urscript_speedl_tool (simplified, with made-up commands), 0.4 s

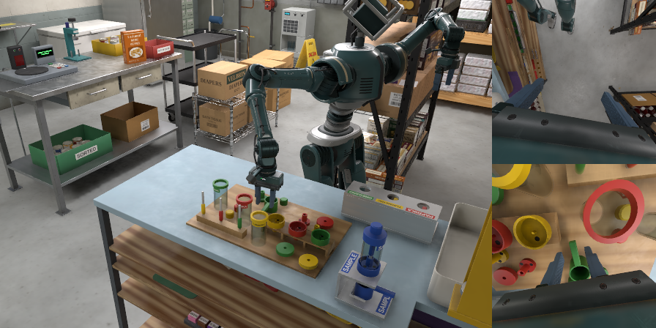R 77 785 1198, 0 100 0, -91 0 42, 40. L 846 510 1707, 0 100 0, 74 0 67, 110. Base. Camera 861, 1 47 88, 100 -1 0

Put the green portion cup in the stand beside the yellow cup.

right: speedl(in_tool([0.000, -0.001, 0.057, 0.00, -0.01, 0.00]), a=5)
right: rq_move(186)
left: speedl(in_tool([0.000, 0.000, 0.000, 0.00, 0.00, 0.00]), a=5)
left: rq_move(0)
set_base([0.000, 0.000, 0.000])
